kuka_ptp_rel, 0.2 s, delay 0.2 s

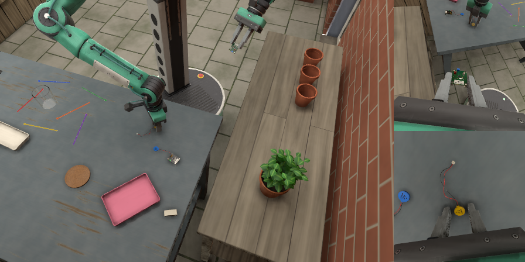R joints 27 61 -59 94 57 -68 -49, 473 -444 13, 0 -6 -100, -99 15 -1, 32. L joints 23 22 -44 117 -128 74 -23, 459 -36 214, 12 -69 -71, -98 -17 0, 29. Torso joints 822. Camera 1060 -678 902, -44 33 -84, 59 80 0

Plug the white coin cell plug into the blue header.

R: PTP_REL {A1 0.26, A2 1.65, A3 0.87, A4 1.66, A5 1.68, A6 -0.72, A7 0.04}
R: GRIP(28.3)
L: GRIP(18.9)
